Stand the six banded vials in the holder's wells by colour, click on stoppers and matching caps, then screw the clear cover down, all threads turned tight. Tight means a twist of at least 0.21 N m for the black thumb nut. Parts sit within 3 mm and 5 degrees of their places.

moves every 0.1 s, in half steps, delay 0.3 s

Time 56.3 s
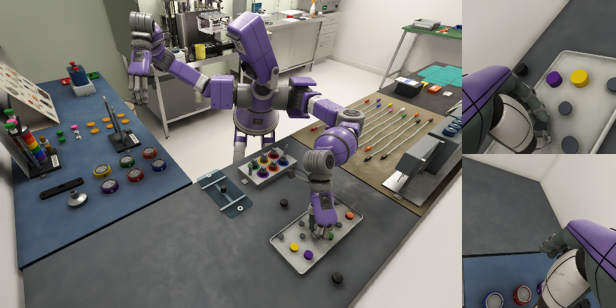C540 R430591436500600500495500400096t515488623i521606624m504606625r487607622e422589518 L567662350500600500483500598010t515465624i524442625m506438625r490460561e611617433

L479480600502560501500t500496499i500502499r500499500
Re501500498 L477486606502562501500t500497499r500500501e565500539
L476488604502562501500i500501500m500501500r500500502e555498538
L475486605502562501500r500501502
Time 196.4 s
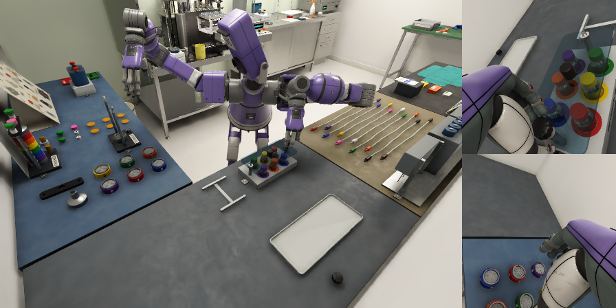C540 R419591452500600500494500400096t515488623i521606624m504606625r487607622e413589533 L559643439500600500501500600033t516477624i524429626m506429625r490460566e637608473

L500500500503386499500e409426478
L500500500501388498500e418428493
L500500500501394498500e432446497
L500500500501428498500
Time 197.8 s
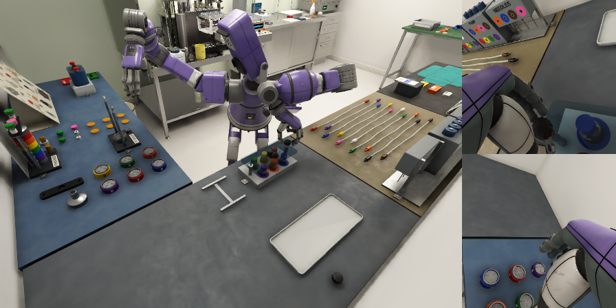C540 R419591451500600500494500400096t515488623i521606624m504606625r487607622e413589533 L559643439500600500401500515031t515476624i524431626m506430625r490460566e604585460

L499500502500526500500t501493498i499506498m500503498r500500499
L499502502500560500500t501485496i499509497m500507497r500500497e529504513
L500502500500594500500t501479494i498512496m499509496
L500500500500612500500t501481494i498513496r500500497
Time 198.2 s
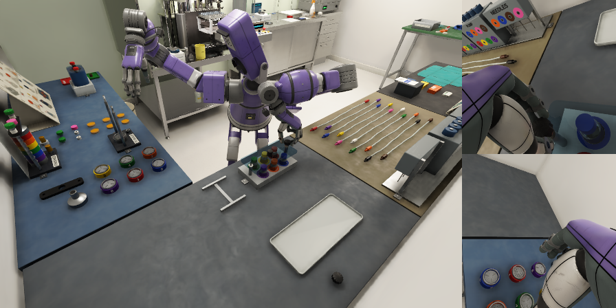C540 R419591451500600500494500400096t515488623i521606624m504606625r487607622e413589533 L559643439500600500402500519023t515474624i524435626m506435626r490460566e605585460

L500500500500616500500t501481494i498513496m500509497r500500497e592556529
L500500500500614500500r500500497e597576533
L500500500500614500500r500500497e596590541
L500500500500614500500e591596550
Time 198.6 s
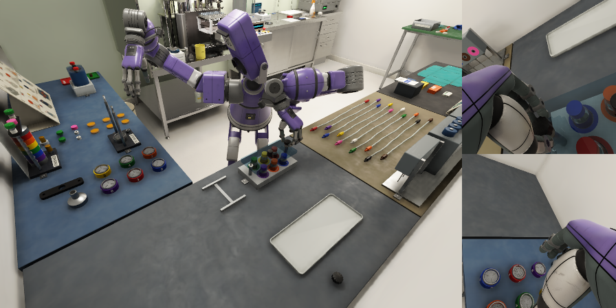C540 R419591452500600500494500400096t515488623i521606624m504606625r487607622e413589533 L559643439500600500429500571020t516471624i524436625m505436625r490460563e615589464

L500500500500614500500r500499497
L500500500500616500500
L500500500499616502500
L502500501499616502500r500499499
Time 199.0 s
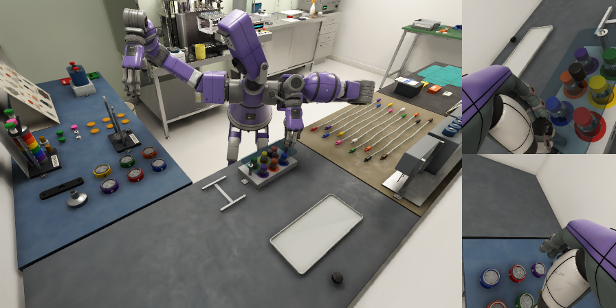C540 R419591451500600500494500400096t515488623i521606624m504606625r487607622e413589533 L559643439500600501504499600020t515471624i524436625m506436625r490460559e635606472

L500500500500616500500
L500500500500614500500e486516471
L500500500500616500500t500481494r499498499
L500500500500618500500e456508434
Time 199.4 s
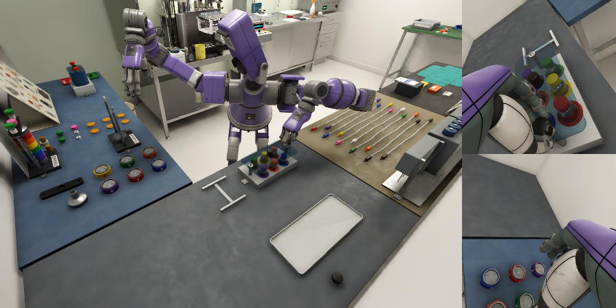C540 R419591452500600500494500400096t515488623i521606624m504606625r487607622e413589533 L559643439500600501577500564020t515471624i524436625m506436625r490459557e644618481

L500500500500618500500
L500500500500616500500e434498425
L500500500500606500500e434492435
L500500500500570500500t500484495i498511497m500507497
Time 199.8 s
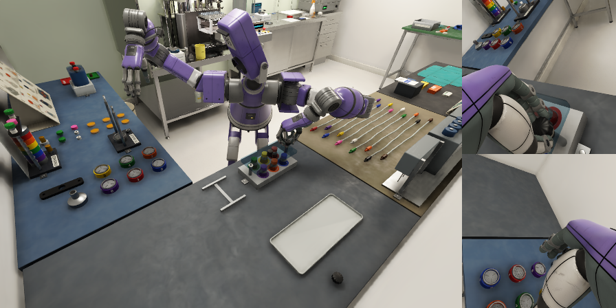C540 R419591451500600500494500400096t515488623i521606624m504606625r487607622e413589533 L559643439500600500599500487020t515471624i524436625m506436625r489457555e638621472

L500500500500526500500t500482494m500508496
Lt500487497i499509498m500506498
L500500500498500499500
Lt500490497i499507498m500505498
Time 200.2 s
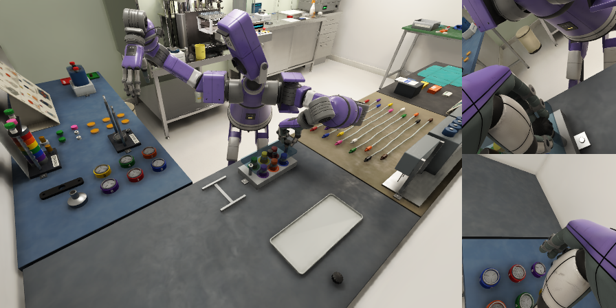C540 R419592451500600500494500400096t515488623i521606624m504606625r487607622e413589533 L559643439500600501566501425020t515471624i524436626m506436625r489456555e626621459

L500500500t500496499i499502499m500502499
L500500500500494500500t500500499i499499500m500499500
L500500500500476500500t500501500i500498500m500499500
L500500500500452500500t500501500i500498500m500498500
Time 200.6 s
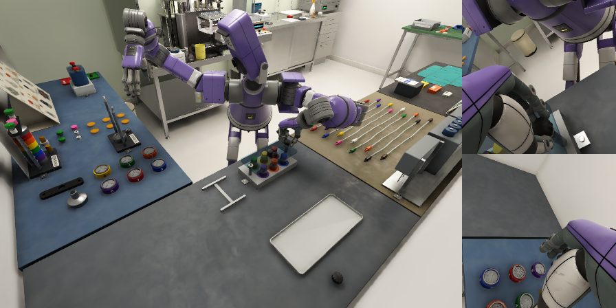C540 R419591452500600500494500400096t515488623i521606624m504606625r487607622e413589533 L559643439500600500565500424020t515472624i525436626m506436625r489456555e626621459

L502500501500422500500t500502500i500498500m500498500e551492552
L502500501500400500500t500504500i500494500m500496500r500501502
L501500503500390500500m500496500r500502505
L500500500500390500500t500502500i499497499r501503506
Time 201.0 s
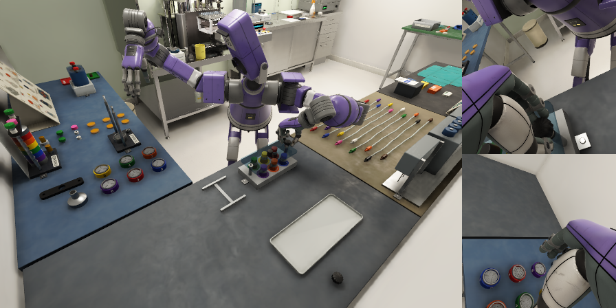C540 R419591451500600500494500400096t515488623i521606624m504606625r487607622e413589533 L559643439500600500577500437025t515474624i524434626m507434625r489456555e629621461

L498500499500390500500r501502507e538488560
L499498502499388502500
L499498502499390502500r500500504
L500500500500390500500
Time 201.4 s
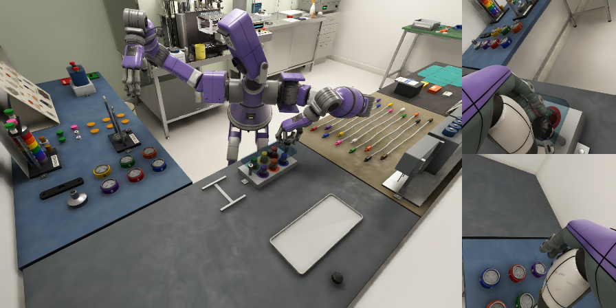C540 R419591452500600500494500400096t515488623i521606624m504606625r487607622e413589533 L559643439501600501600499507033t514477624i524429626m507430625r490459560e641620475

L498500499500388500500e475458473
L498500499500386500500e455454448
L498498499500388500500
L498500499500388500500
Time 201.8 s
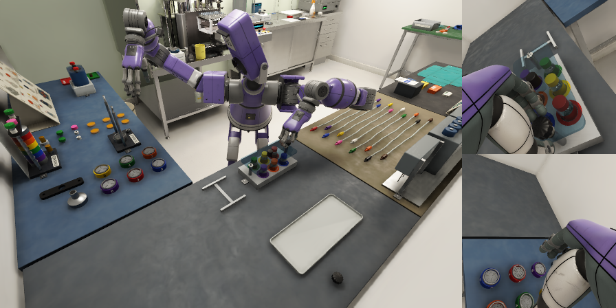C540 R419591452500600500494500400096t515488623i521606624m504606625r487607622e413589533 L559643439501600501556499583033t514477624i523429625m507429625r490460566e642613479

L498500499501388498500e410436432
L498500499501388498500
L500500500501386498500e404434459
L500502500501386498500e412426481
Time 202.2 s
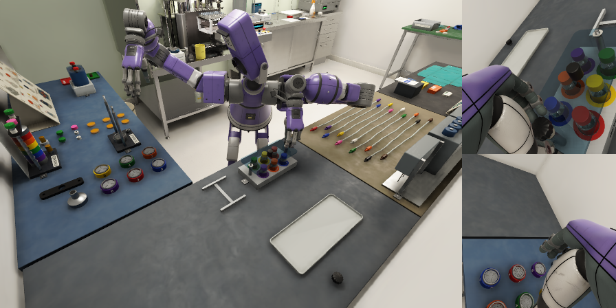C540 R419591451500600500494500400096t515488623i521606624m504606625r487607622e413589533 L559643439499600501488499599033t514477624i523429625m507429625r490460566e632605468

L500498500501388498500e420428496
L500498500501394498500e432448497
L500500500501432498500
L500500500
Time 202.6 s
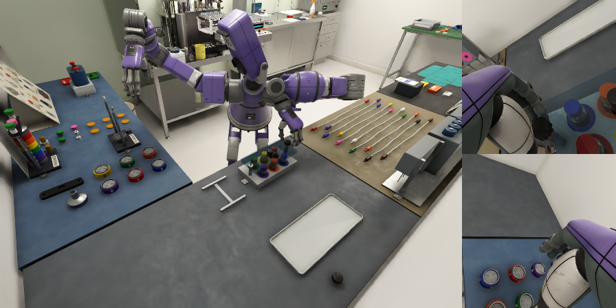C540 R419591451500600500494500400096t515488623i521606624m504606625r487607622e413589533 L559643439499600500420499560033t514477624i523429625m507429625r490460566e613592460

L500500500500496500500
hold
hold
hold
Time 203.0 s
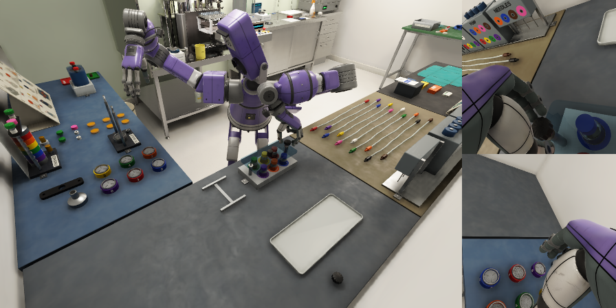C540 R419591451500600500494500400096t515488623i521606624m504606625r487607622e413589533 L559643439500600500401500514033t514477624i523429625m507429625r490460566e604585460

hold
L500500500499502502500t501496500i500504500m500505500
Li500509500
L502500501500502500500i500504500m500505500
L502500501500504500500t500497500i500504500m500505500
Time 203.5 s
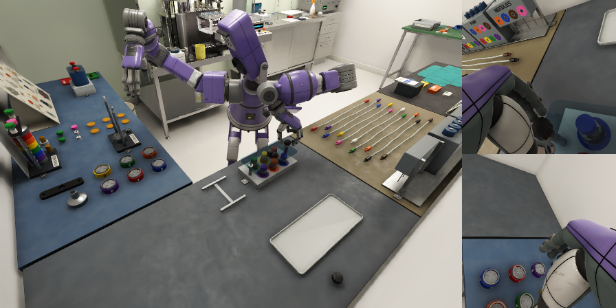C540 R419591452500600500494500400096t515488623i521606624m504606625r487607622e413589533 L559643439500600500401500514033t514477624i523429625m507429625r490460566e604585460

L500500500500512500500i500499500
L500500500500526500500t500497500i500502500m500502499
L499500502500560500500t501489497i499505498m499505497r500500497e529504513
L499502502500594500500t501481494i499509497m499509495
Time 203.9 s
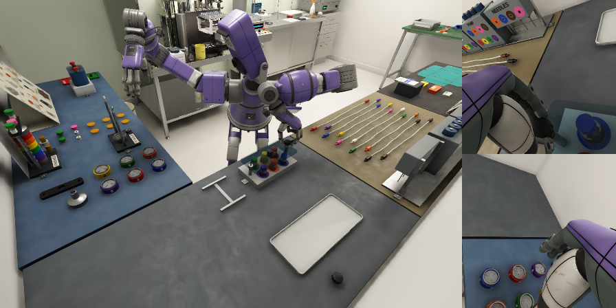C540 R419591451500600500494500400096t515488623i521606624m504606625r487607622e413589533 L559643439500600500401500517023t515474624i523435625m507435626r490460566e605585460

L500500500499610502500t501481494i499509497r500500497
L500500500499612502500i499511497m500510496r500500497e589554530
L500500500500614500500t500482494e595578532
L500500500500614500500r500500497e594592540
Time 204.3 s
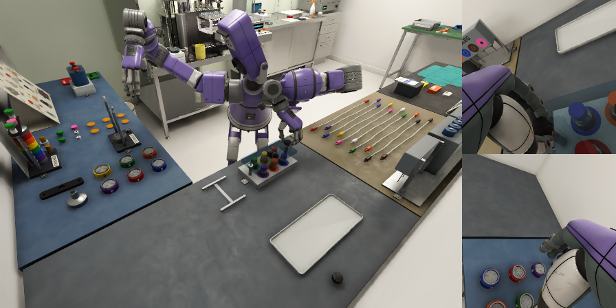C540 R419591451500600500494500400096t515488623i521606624m504606625r487607622e413589533 L559643439500600500422500563020t516471624i523435625m506436625r490460563e611587462

L499500502500614500500r500500497e587596548
L501500503498616499500
L502500501498614499500r500499498
L502500501500614500500
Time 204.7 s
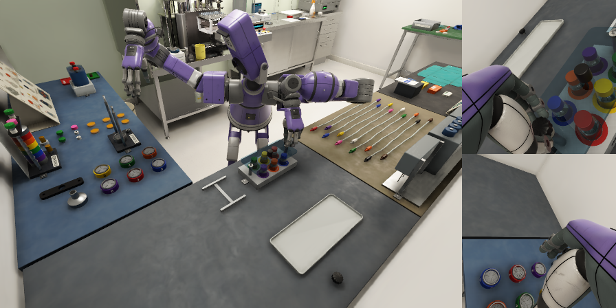C540 R419591451500600500494500400096t515488623i521606624m504606625r487607622e413589533 L559643439499600501494499600020t515471624i524436625m506436625r490459560e631602469

L502500501502614501500
L500500500502614501500r500499499
L500500500500614500500e488516471
L500500500500618500500
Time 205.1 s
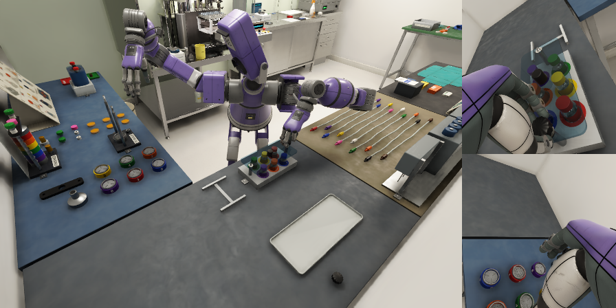C540 R419591452500600500494500400096t515488623i521606624m504606625r487607622e413589533 L559643439500600500570500571020t515471623i524436625m506436625r490459557e643616480

L500500500502616501500r500499499e456506434
L500500500502616501500
L500500500500618500500e432498422
L500500500500608500500e433490433
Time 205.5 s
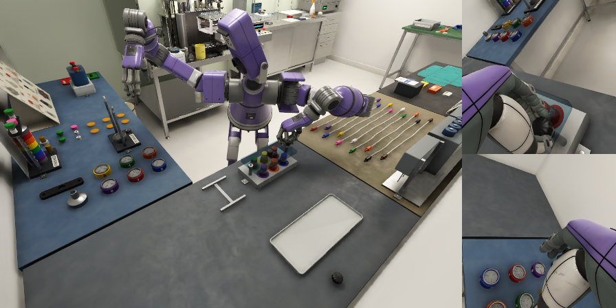C540 R419591452500600500494500400096t515488623i521606624m504606625r487607622e413589533 L559643439500600499600500497020t515471623i524436625m506436625r490458557e641621476

L500500500500568500500
L500498500501526498500
Lt501484496i498509498m500509497
Lt500488497i499507498m500507498
